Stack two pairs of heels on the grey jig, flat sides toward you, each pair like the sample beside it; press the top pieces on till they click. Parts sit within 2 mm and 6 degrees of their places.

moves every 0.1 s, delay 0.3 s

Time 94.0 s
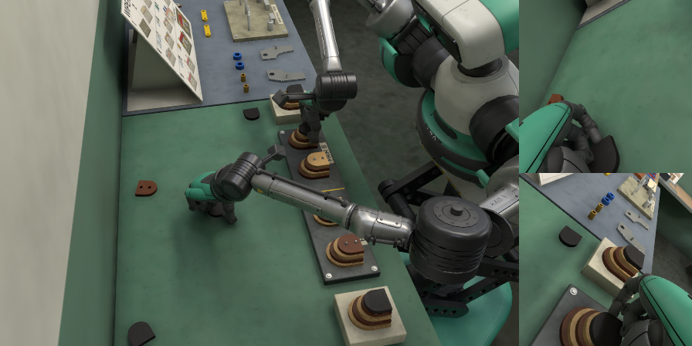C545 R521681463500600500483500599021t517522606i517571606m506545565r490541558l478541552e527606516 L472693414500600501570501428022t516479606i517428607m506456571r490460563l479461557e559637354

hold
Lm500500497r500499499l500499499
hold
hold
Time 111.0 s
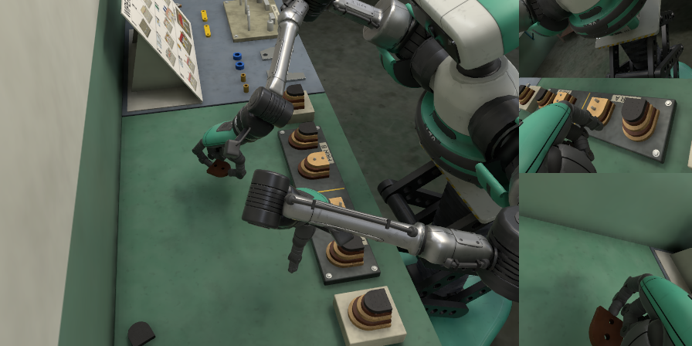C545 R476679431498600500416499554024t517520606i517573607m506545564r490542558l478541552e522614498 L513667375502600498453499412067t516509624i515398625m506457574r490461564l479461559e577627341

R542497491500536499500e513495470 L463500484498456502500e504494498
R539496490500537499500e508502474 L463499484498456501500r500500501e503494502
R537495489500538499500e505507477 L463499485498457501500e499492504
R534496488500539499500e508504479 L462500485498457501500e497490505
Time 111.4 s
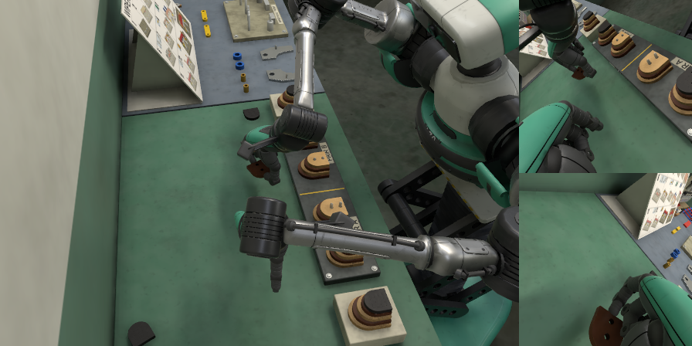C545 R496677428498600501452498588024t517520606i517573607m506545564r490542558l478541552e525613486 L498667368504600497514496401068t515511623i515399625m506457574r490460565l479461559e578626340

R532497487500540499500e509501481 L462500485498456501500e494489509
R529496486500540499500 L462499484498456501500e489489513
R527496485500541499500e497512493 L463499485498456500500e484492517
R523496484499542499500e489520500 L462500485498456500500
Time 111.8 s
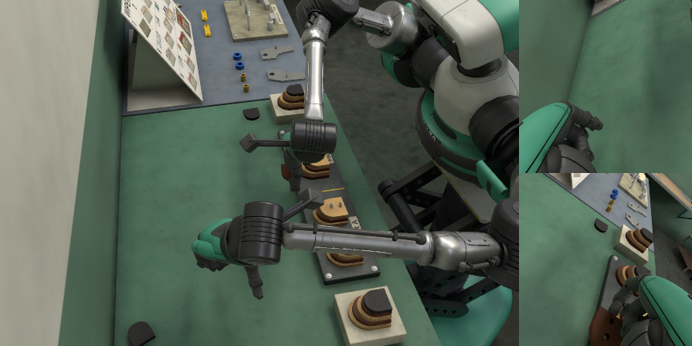C545 R513675423499600501510499599024t517520606i517573607m506545564r490542558l478541552e530613475 L481668361506600497574493433068t515511623i515398625m506457574r490460566l479461559e576622343

R520497483499543499500e483528506 L462502486499457500500e472500526
R517497482499543499500e481531509 L462505486499457500500e468509530
R515498482499542499500e484526512 L465513486499459499500
R511503484499537499500e489514511 L475527490498470499500
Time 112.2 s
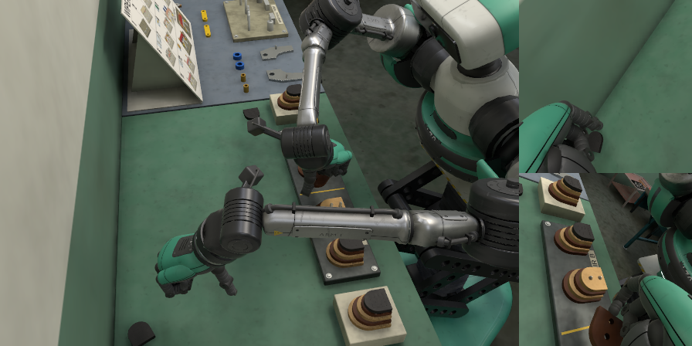C545 R522674417499600502558499582024t517520606i517573607m506545564r490542558l478541552e528617473 L467667355508600500598492482068t515511623i515398625m506457574r490460566l479461559e570620350

R508507487499530499500e494503512 L486536495498483500500e484522512
R505511491499520499500e496500508 L494535497499493501500
R503511494499511499500e497502505 L498525498
R501508498e498503503 L500512500
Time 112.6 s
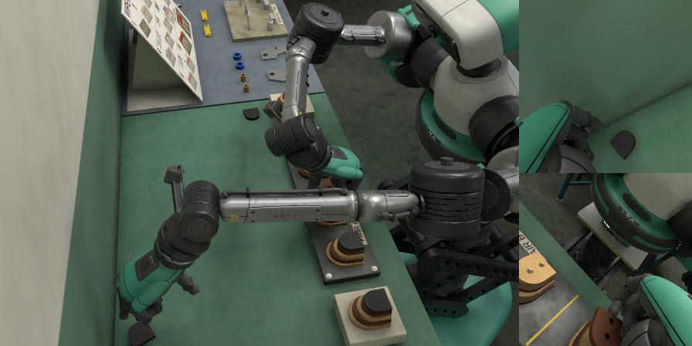C545 R528674410500600501593500537024t517520606i517573607m506545564r490542558l478541552e522627477 L453672349509600504593490536068t515511623i515398625m506457574r490460566l479461559e556626363

Re498504500 L501505501499500500500
hold
hold
R501500499499501500500 L497503498
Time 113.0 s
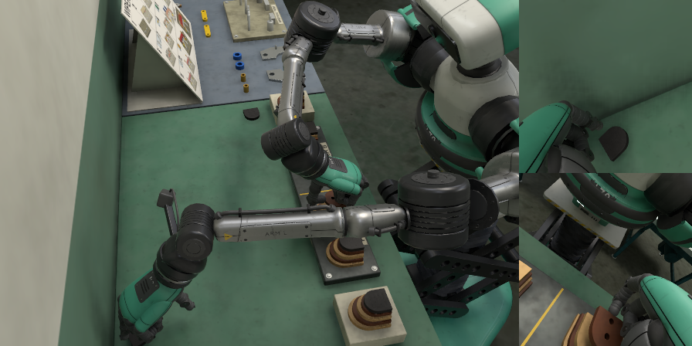C545 R530678408501600501598499519024t517520606i517573607m506545564r490542558l478541552e521627479 L452684348508600504591491541068t515511623i515398625m506457574r490460566l479461559e555631363

R501501499 L496507497500500499500
R500504499500501499500 L497509498
R500506500 L498508499
R500507500 L500505499
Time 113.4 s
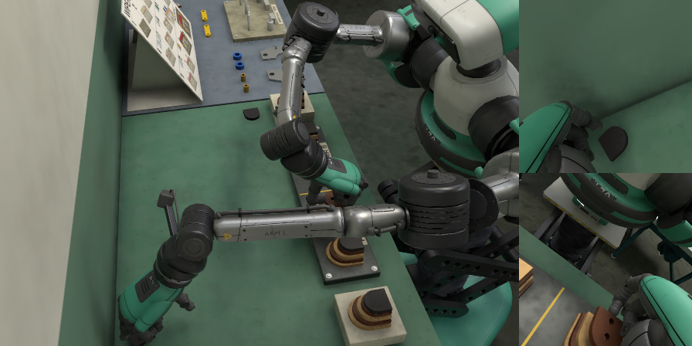C545 R530678408501600500598499518024t517520606i517573607m506545564r490542558l478541552e521628480 L451684348508600503591491541068t515511623i515398625m506457574r490460566l479461559e554631363

R500506500 L501503501
R501505500 L504500503
R501504500 L507499506
L511499507
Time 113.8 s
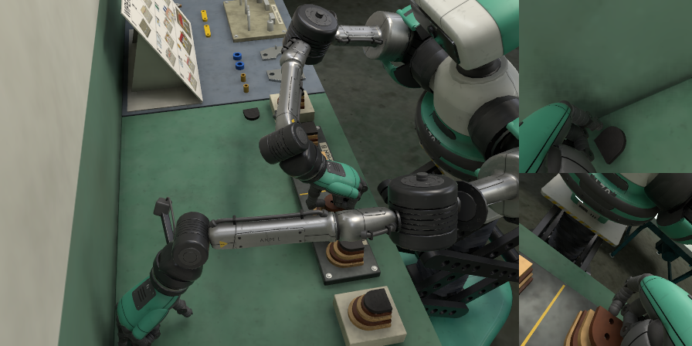C545 R529681407502600500598498517024t517520606i517573607m506545564r490542558l478541552e520629479 L450687348509600503591490541068t515511623i515398625m506457574r490460566l479461559e553634365

R500501500 L513499508
L512499508
L509499507
L505497504e506499494
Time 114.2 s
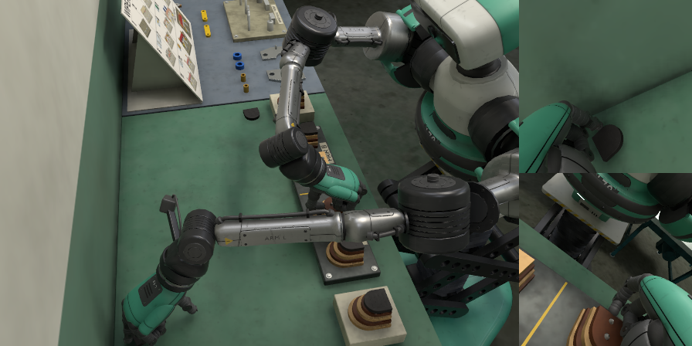C545 R529682407502600500598498517024t517520606i517573607m506545564r490542558l478541552e520630479 L454688350509600503590491542068t515511623i515398625m506457574r490460566l479461559e557630359

L501494501e501504497
L500492499e500502499
L500492500e500499501
L500493500e500498501
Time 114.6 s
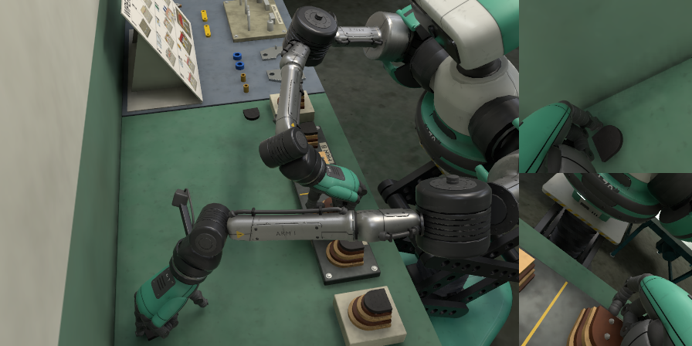C545 R529683407502600500598498517024t517520606i517573607m506545564r490542558l478541552e520630479 L457687352509600503591491541068t515511623i515398625m506457574r490460566l479461559e560628357

Le501498501
hold
hold
L495497499500498502500t500494501i500503501
